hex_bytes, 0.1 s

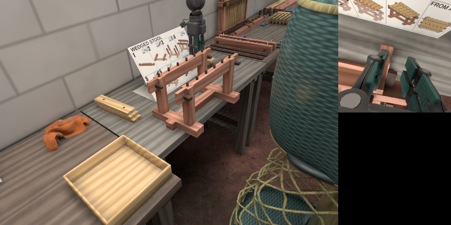R 99 433 1121, 0 100 0, 72 0 70, 36. Base. Camera 1438, -6 59 81, 100 10 0

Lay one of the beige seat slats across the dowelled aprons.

87D834794800800800ADE800800800
